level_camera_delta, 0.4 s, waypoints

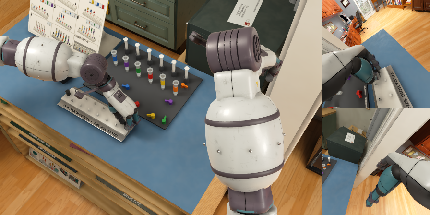R 201 697 546, 0 100 0, 76 0 65, 119, tips 21 -14 152, 30 130 154, 6 130 155. L -153 1135 724, 1 100 0, -85 0 52, 6, tips 21 -44 152, 34 -71 154, 8 -68 154. Base. Camera 1189, -1 82 57, 100 2 0

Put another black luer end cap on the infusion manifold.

R500500500 L501500500500582501494t502484495i498511496m500503499 B500500500
